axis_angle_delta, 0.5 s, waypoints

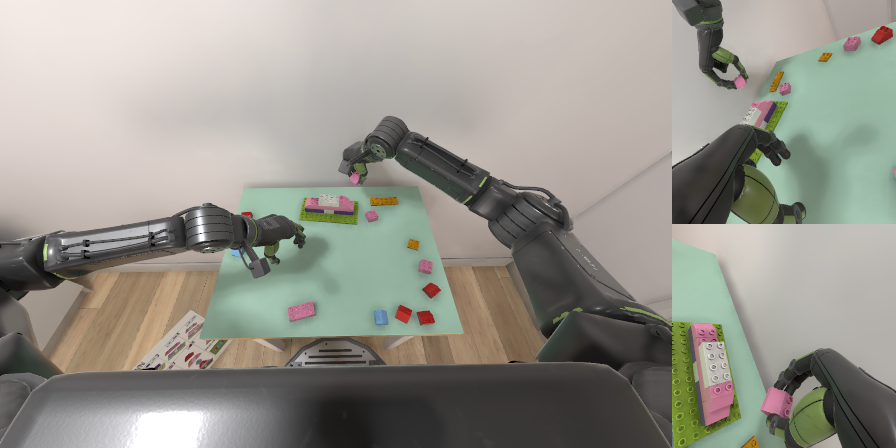R 597 -72 878, 10 -15 -98, 83 56 0, 26, tips 16 27 124, 24 67 125, 7 68 125, -10 43 56, -22 42 51. L 364 117 845, 0 -1 -100, -71 71 0, 54, tips 15 -12 124, 24 -81 125, 6 -81 125, -10 -40 66, -22 -39 60. Base. Head -1 55. Camera 95 -1 1348, 57 -1 -82, -2 -100 0

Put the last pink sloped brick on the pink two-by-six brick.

right position: -1.9 13.6 -2.2; rotation: 0.01 -0.04 -1.00 39.0; gripper: 1.1; thumb: 0.2 2.5 -0.8; index: -0.2 -1.4 -0.4; middle: -0.1 -1.1 -0.4; ring: 0.0 0.0 0.0; little: 0.1 0.0 0.1
left position: 0.0 0.1 0.0; gripper: 5.4; thumb: 0.0 0.0 0.0; index: 0.0 0.0 0.0; middle: 0.0 0.0 0.0; ring: 0.0 0.0 0.0; little: 0.0 0.0 -0.1
base: 0.0 0.0 0.0
head: -0.1 -0.1
